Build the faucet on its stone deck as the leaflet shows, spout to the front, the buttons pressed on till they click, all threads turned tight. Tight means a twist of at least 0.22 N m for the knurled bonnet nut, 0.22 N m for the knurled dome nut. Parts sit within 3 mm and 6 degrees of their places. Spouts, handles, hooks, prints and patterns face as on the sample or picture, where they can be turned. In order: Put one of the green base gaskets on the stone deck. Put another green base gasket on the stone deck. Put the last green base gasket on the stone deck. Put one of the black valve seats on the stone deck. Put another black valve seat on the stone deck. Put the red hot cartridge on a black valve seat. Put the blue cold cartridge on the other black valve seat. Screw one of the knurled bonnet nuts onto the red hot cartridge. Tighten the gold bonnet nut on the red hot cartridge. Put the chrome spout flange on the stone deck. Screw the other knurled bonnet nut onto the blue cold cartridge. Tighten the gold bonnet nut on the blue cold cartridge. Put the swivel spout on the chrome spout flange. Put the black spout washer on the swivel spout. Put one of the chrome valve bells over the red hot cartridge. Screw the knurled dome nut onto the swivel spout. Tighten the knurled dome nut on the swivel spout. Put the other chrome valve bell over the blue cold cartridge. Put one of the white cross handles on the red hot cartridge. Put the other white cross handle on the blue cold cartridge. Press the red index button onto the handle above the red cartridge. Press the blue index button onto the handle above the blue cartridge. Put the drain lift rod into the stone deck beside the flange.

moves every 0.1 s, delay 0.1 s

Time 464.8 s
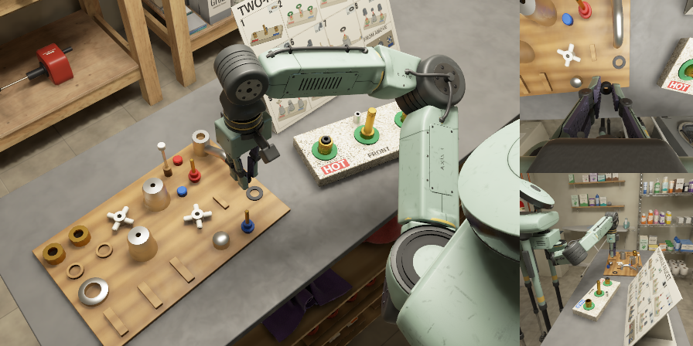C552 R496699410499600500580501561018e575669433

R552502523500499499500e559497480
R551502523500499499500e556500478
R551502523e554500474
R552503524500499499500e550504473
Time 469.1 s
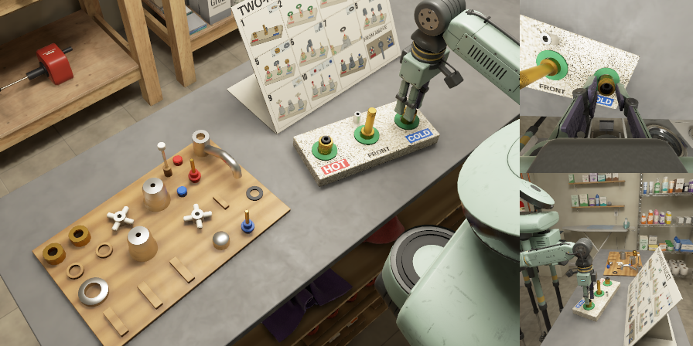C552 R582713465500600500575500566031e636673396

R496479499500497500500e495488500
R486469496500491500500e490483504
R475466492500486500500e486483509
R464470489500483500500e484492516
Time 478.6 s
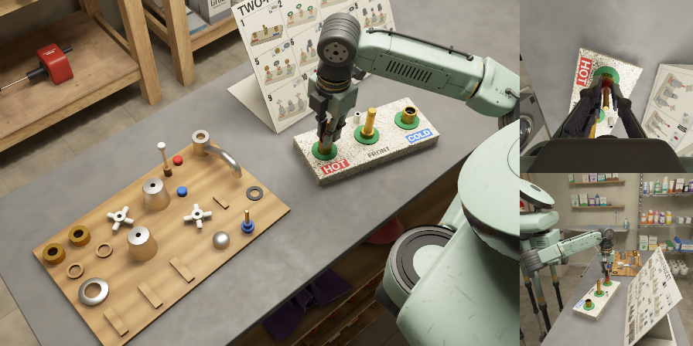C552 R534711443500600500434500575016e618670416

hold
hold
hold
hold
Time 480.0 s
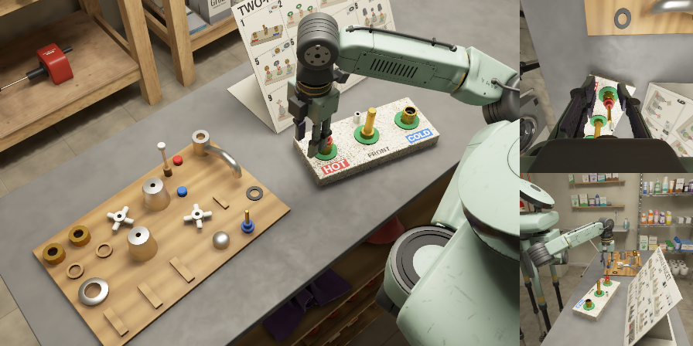C552 R522702430500600501434499575036e610665418

R464501459e466493514
R463504459
R464505459e459498515
R465507461
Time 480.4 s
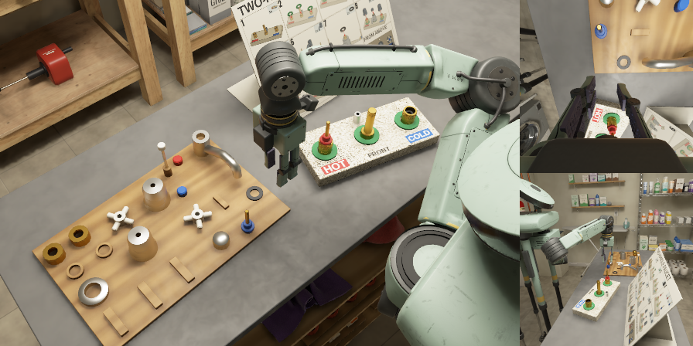C552 R506703412500600501434500575036e596661424

R467509464e457503513
R475509472e464508512
R484509482e476508508
R492506491e489504503
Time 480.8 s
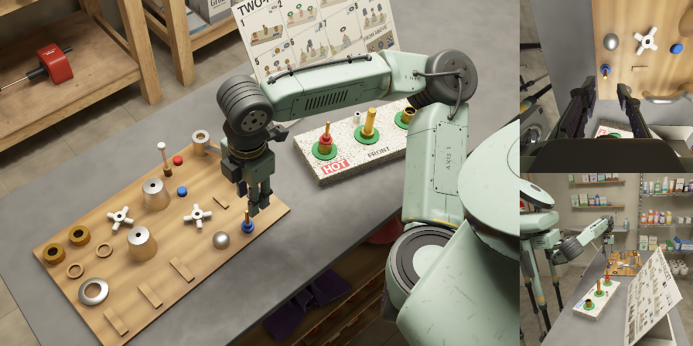C552 R494706399500600501434500575036e578663430

hold
hold
hold
R500511501
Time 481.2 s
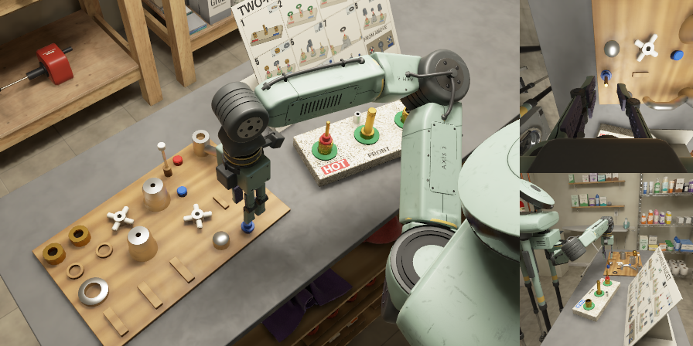C552 R493707397500600500434500575036e575663431

R500522501
R501530500
R500531500e502511505
R500526500
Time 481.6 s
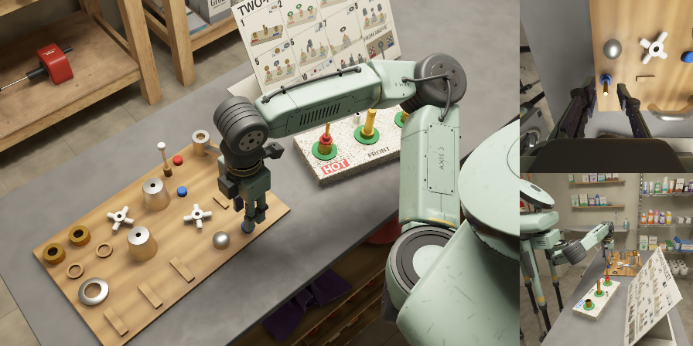C552 R493716397500600500434500575036e575667432

R500519500500500500472
R500510500
hold
hold
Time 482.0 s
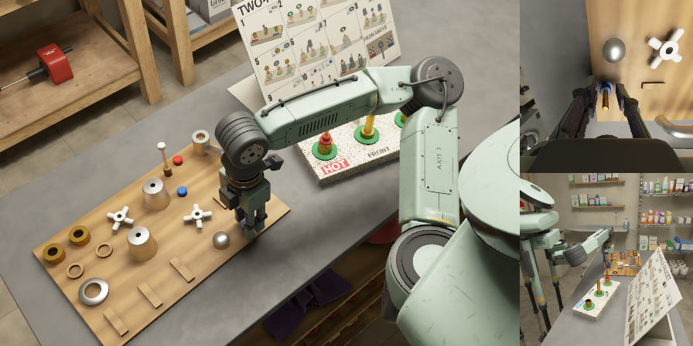C552 R493723397500600500434500575028e575670434

R500500500
hold
hold
R502492501
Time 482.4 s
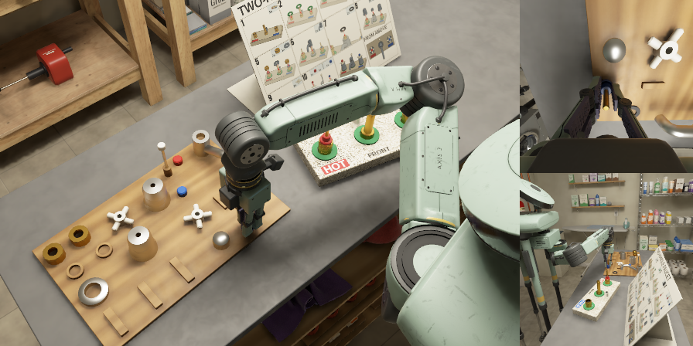C552 R493723397500600500434500575016e575670434

R506482503
R519475509e523495494
R533475516e538499492
R542478521e546505490
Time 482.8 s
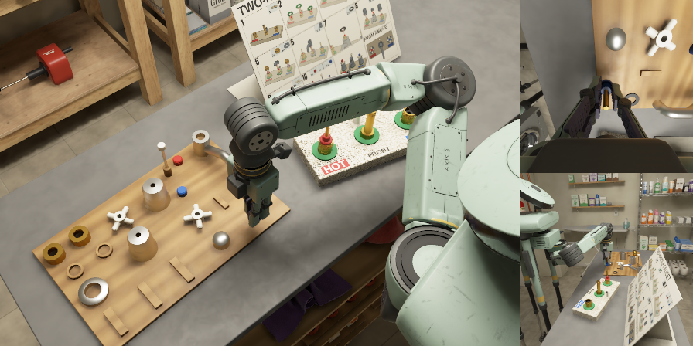C552 R498716400499600500434499575016e580669432

R546482523e548511489
R547486524e551505481
R547488524e551500475
R548489525e552496468
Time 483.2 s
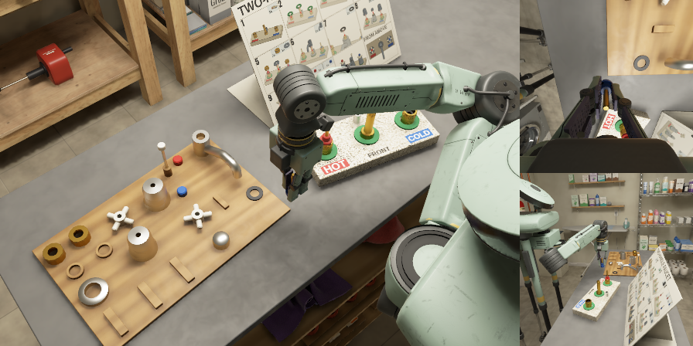C552 R518708410499600500434499575016e601672427

R547490525e548495465
R548491527e545493461
R546492527e537497465
R545493527e532496464
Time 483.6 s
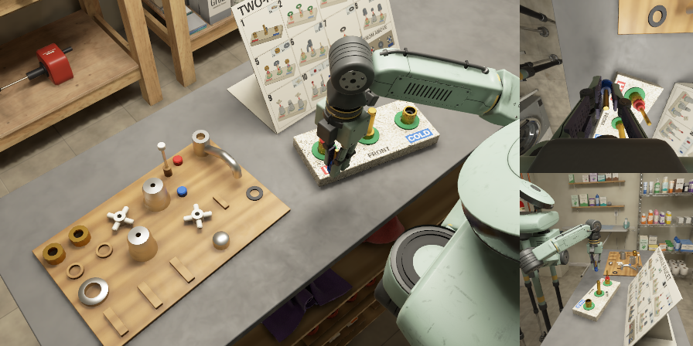C552 R538704421499600500434500575016e622671412

R546494529e528498466
R546495530e523494466
R545496530e518499474
R545496532e513497477
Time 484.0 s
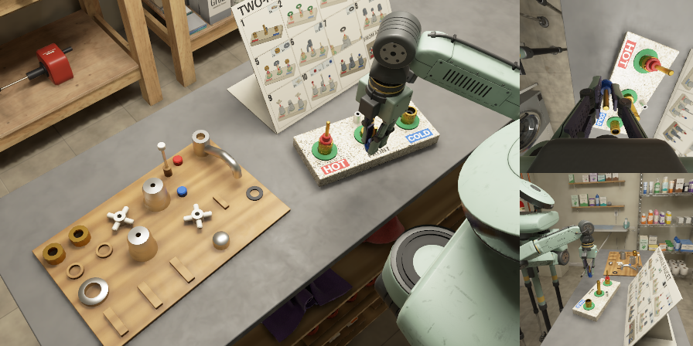C552 R558702433500600500434500575016e634670398

R542498533e509495481
R541499536e505499490
R538501539e502505500
R529505542e497508511
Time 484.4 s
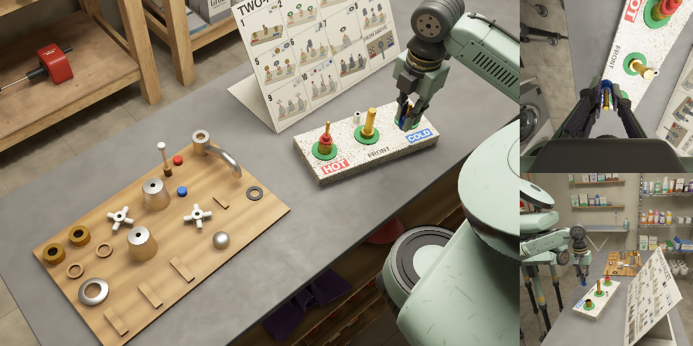C552 R576701447499600500434500575016e639669390

R519508541e493507517
R507509534e491504518
R497508524
R495504513
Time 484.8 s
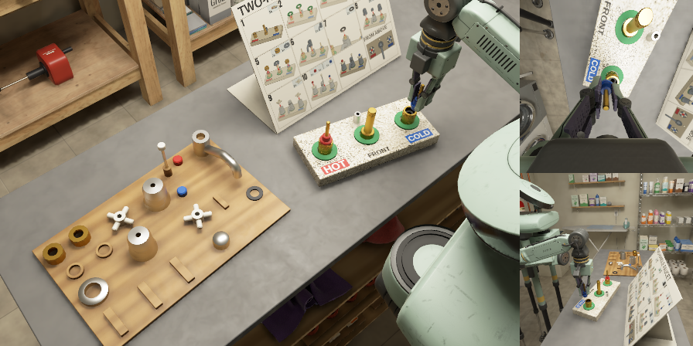C552 R583704463500600500434500575016e637672395

hold
hold
R499500500
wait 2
R499503500
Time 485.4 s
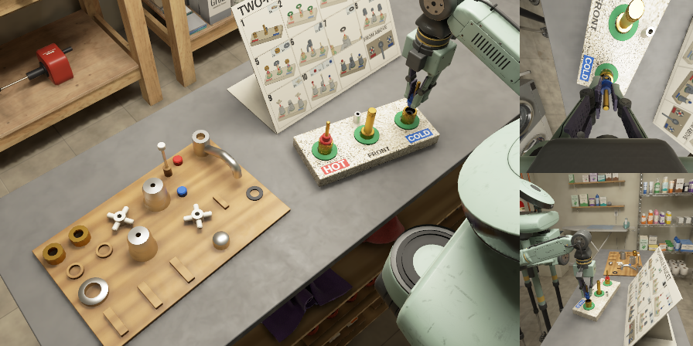C552 R582704465500600500434500575016e635672398

R498506500
R499510500
R500512500
R500513500e502501497
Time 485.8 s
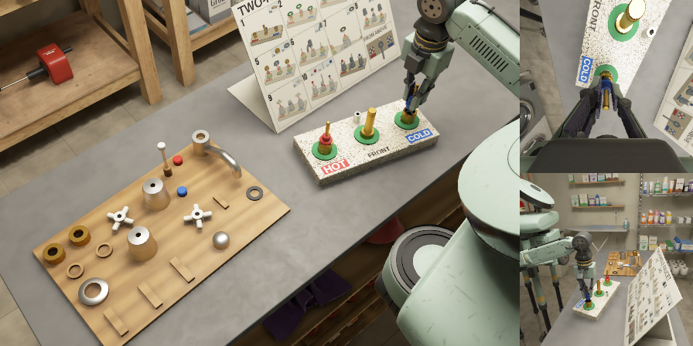C552 R582708465500600500434500575016e636675398

R500512500e501496496
R499514500e501495495
R499515500e502497495
R499513500e501500498
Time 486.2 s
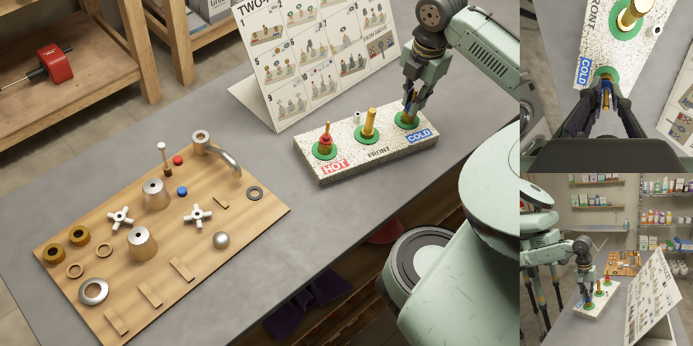C552 R582711465500600501434500575015e636673396

R499511500
R499507500
R499502500
hold
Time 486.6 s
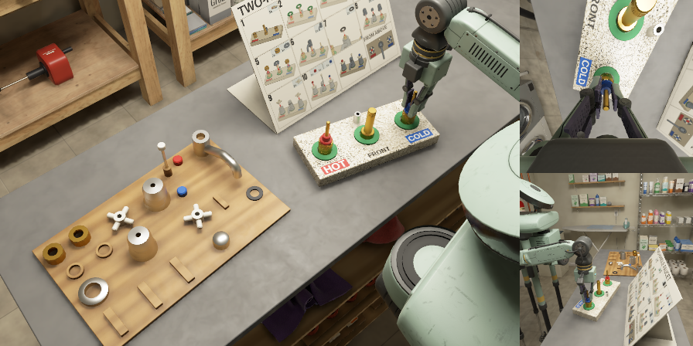C552 R582711465500600501434499575015e636672396

R499501500
hold
hold
R499501500499500500516
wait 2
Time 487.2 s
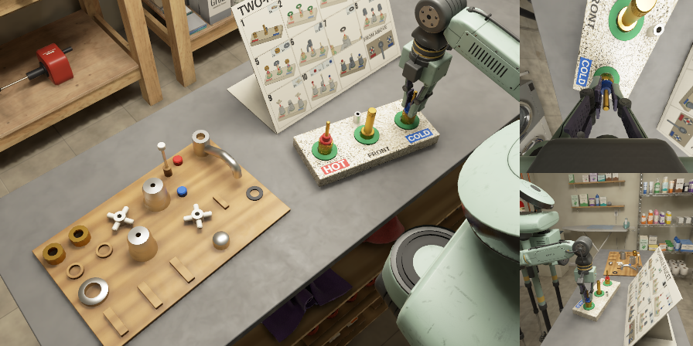C552 R582711465500600500434500575015e636672396

hold
hold
hold
hold
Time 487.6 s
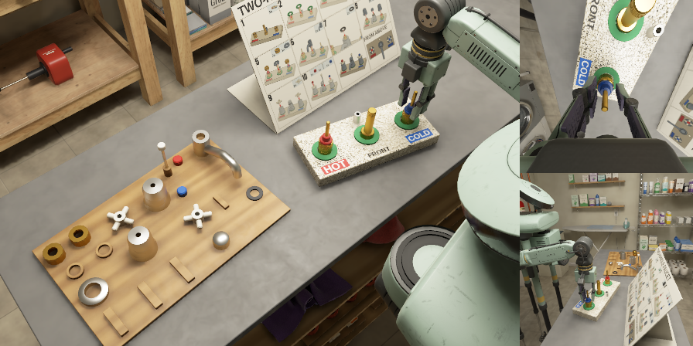C552 R582712465500600500434500575032e636672396

hold
R500490500
R500478500e496489499
R498465499
R494457498e490487506
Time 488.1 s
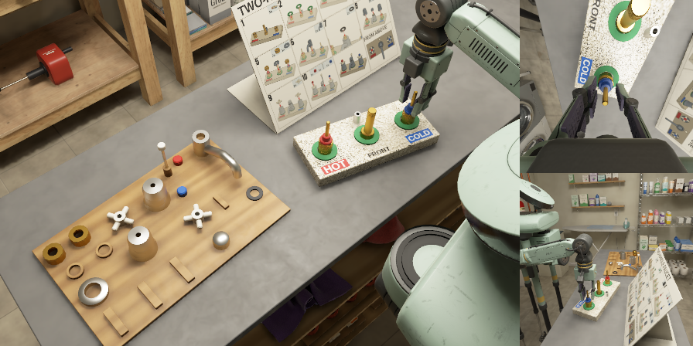C552 R581707465500600500434500575032e635670396

R481460492e488494513
R468467487500499500500e485497517
R457476482e483497519
R452485480500499500525e482498520
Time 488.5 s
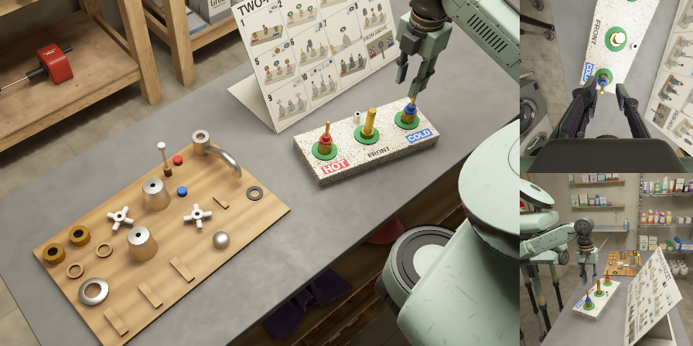C552 R574691462500600500433500575032e630666401

R449492478500499500500
R449497478499498500500e478498521
R448498478e475499522
R449501479e474500522
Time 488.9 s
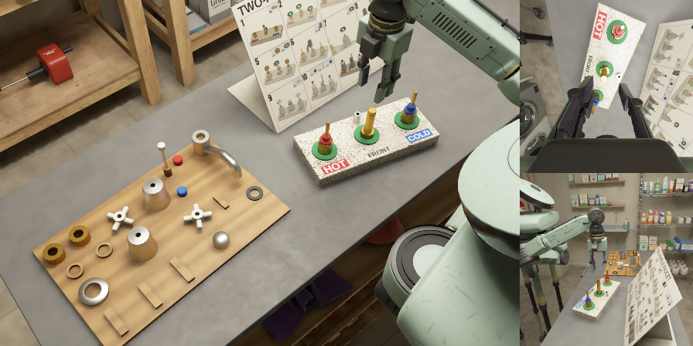C552 R550686451501600500432500573050e619664412

R449503479500499501500e471501523
R450503479e469499521
R450505479500499500500e468494517
R450506478500499500500e466490514
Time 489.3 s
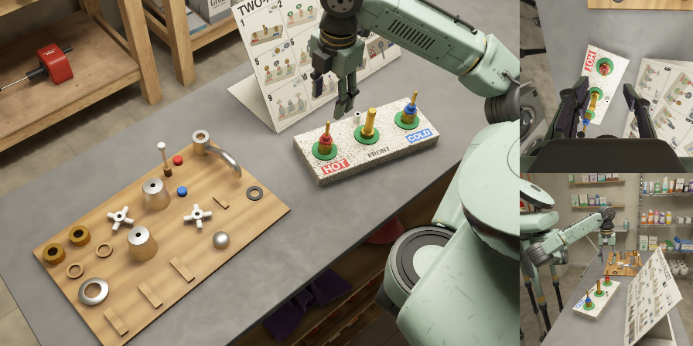C552 R529687443500600500431500572057e605663420

R448507478500499501500e464490513
R450507479500499501500e461497515
R451508479e459500515
R449509479500498501500e458497511
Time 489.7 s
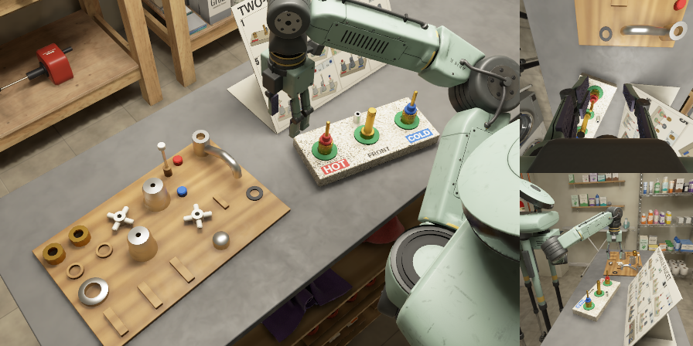C552 R510690434501600500430500572057e593660425

R449509479e457494507
R450510479500499501500e456495505
R450511479500499501500e455496503
R450511480e451506505
